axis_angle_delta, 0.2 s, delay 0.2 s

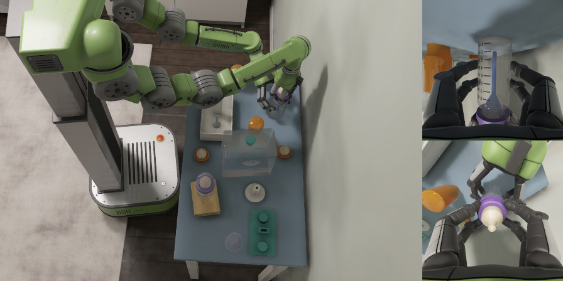R 653 -73 146, 1 -1 -100, 72 70 0, 38, tips 19 -26 146, 18 27 146, -18 25 146, -18 -27 146. L 648 -73 61, 33 -83 -45, 93 37 -1, 51, tips 18 36 146, 18 -30 144, -18 -29 144, -18 34 146. Base. Camera 285 -808 1407, 6 41 -91, 99 -12 1

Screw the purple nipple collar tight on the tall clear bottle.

right position: -0.2 0.0 -0.8; rotation: 0.01 0.16 -0.99 4.3; gripper: 2.4; thumb: -0.1 2.2 -0.7; index: 0.0 -3.2 -1.2; middle: 0.0 -3.1 -1.3; ring: 0.0 3.3 -1.3
left position: -0.3 0.1 -0.8; rotation: 0.16 0.98 -0.14 0.8; gripper: 3.6; thumb: 0.0 -4.5 -2.1; index: 0.0 5.3 -3.1; middle: 0.0 5.1 -2.9; ring: 0.0 -5.7 -3.3
base: 0.0 0.0 0.0
